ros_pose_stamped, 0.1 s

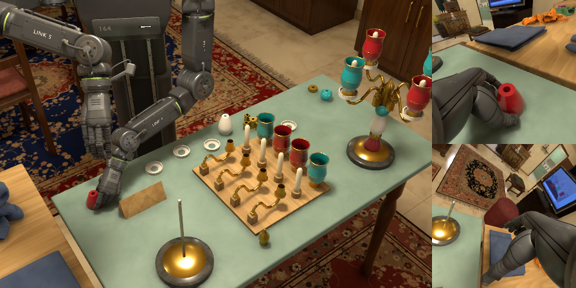R 575 -27 368, 0 0 -100, 100 0 0, 81, tips 13 -10 103, 18 89 104, 3 90 105, -11 90 102, -24 88 86. L 432 -128 14, 3 -53 -85, -100 -4 -1, 30, tips 13 -11 104, 13 -69 105, 5 -37 57, -8 -34 52, -17 -33 47. Base. Camera 1412 151 1090, -74 6 -67, 9 100 -1
right_pose: {position: {x: 0.5746, y: -0.0267, z: 0.3683}, orientation: {x: -0.707, y: -0.707, z: 0.001, w: 0.000}}
right_gripper: {position: 0.0806}
right_thumb: {thumb_x: 0.0125, thumb_y: -0.0104, thumb_z: 0.1033}
right_index: {index_x: 0.0177, index_y: 0.0890, index_z: 0.1043}
right_middle: {middle_x: 0.0033, middle_y: 0.0896, middle_z: 0.1053}
right_ring: {ring_x: -0.0105, ring_y: 0.0899, ring_z: 0.1022}
right_little: {little_x: -0.0237, little_y: 0.0878, little_z: 0.0858}
left_pose: {position: {x: 0.4322, y: -0.1279, z: 0.0137}, orientation: {x: 0.693, y: -0.666, z: 0.201, w: 0.188}}
left_gripper: {position: 0.0297}
left_thumb: {thumb_x: 0.0130, thumb_y: -0.0107, thumb_z: 0.1044}
left_index: {index_x: 0.0130, index_y: -0.0694, index_z: 0.1054}
left_middle: {middle_x: 0.0050, middle_y: -0.0366, middle_z: 0.0574}
left_ring: {ring_x: -0.0084, ring_y: -0.0338, ring_z: 0.0521}
left_little: {little_x: -0.0175, little_y: -0.0329, little_z: 0.0471}
base: {forward: 0.0000, left: 0.0000, turn_left: 0.000}

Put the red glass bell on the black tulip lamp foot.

right_pose: {position: {x: 0.5748, y: -0.0268, z: 0.3683}, orientation: {x: -0.707, y: -0.707, z: 0.002, w: 0.000}}
left_pose: {position: {x: 0.4311, y: -0.1280, z: 0.0230}, orientation: {x: 0.694, y: -0.666, z: 0.199, w: 0.188}}
left_gripper: {position: 0.0147}
left_thumb: {thumb_x: 0.0131, thumb_y: -0.0284, thumb_z: 0.1016}
left_index: {index_x: 0.0141, index_y: -0.0510, index_z: 0.1027}
left_middle: {middle_x: 0.0050, middle_y: -0.0365, middle_z: 0.0553}
left_ring: {ring_x: -0.0084, ring_y: -0.0338, ring_z: 0.0505}
left_little: {little_x: -0.0175, little_y: -0.0329, little_z: 0.0456}
base: {forward: 0.0000, left: -0.0001, turn_left: 0.000}
